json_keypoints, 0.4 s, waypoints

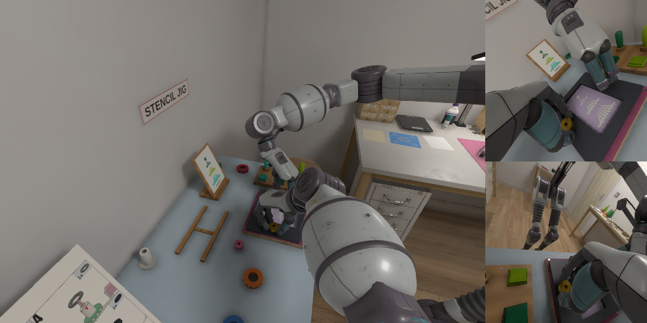R 652 -254 49, -1 -1 -100, -70 71 0, 20, tips 21 36 153, 34 76 155, 9 77 154. L 674 -101 47, -1 2 -100, -84 54 1, 21, tips 22 -37 153, 33 -79 154, 9 -78 154. Base. Camera 693 402 625, 13 -81 -57, -99 -16 1
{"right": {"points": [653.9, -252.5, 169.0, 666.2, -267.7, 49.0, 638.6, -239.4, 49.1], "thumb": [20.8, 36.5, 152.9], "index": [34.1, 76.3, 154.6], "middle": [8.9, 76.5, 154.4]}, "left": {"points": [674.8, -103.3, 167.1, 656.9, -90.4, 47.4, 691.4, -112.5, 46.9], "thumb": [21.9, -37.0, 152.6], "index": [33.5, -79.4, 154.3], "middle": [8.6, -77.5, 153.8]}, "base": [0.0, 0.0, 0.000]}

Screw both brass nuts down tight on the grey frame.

{"right": {"points": [653.1, -254.1, 169.5, 654.1, -266.1, 49.5, 649.9, -242.9, 49.5], "thumb": [25.8, 72.5, 138.9], "index": [31.0, 57.4, 147.6], "middle": [7.8, 60.5, 146.5]}, "left": {"points": [674.5, -102.6, 168.9, 669.0, -91.6, 49.0, 678.5, -113.4, 48.9], "thumb": [25.7, -70.0, 139.8], "index": [31.0, -60.7, 148.3], "middle": [7.5, -60.2, 146.7]}, "base": [-0.1, -0.2, 0.000]}
